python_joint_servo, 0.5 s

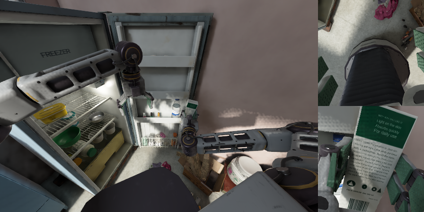R joints 34 79 -70 139 -32 -98 114, 497 -405 771, 81 -58 2, -57 -81 -16, 59. L joints 100 9 -79 86 -81 103 -102, 499 -94 889, 0 0 -100, 0 -100 0, 112. Torso joints 88. Head -23 36. Camera 105 -37 1188, 74 -32 -59, -39 -92 0
right.servo_j([0.602, 1.376, -1.220, 2.419, -0.566, -1.709, 1.986])
right.gripper.move(0.059)
left.servo_j([1.741, 0.160, -1.380, 1.496, -1.418, 1.798, -1.772])
left.gripper.move(0.112)
torso.move(0.088)
head.move(-0.403, 0.628)

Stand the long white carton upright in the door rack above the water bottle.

right.servo_j([0.731, 1.288, -1.189, 2.395, -0.793, -1.664, 1.766])
right.gripper.move(0.054)
left.servo_j([1.739, 0.161, -1.381, 1.498, -1.419, 1.796, -1.772])
torso.move(0.090)
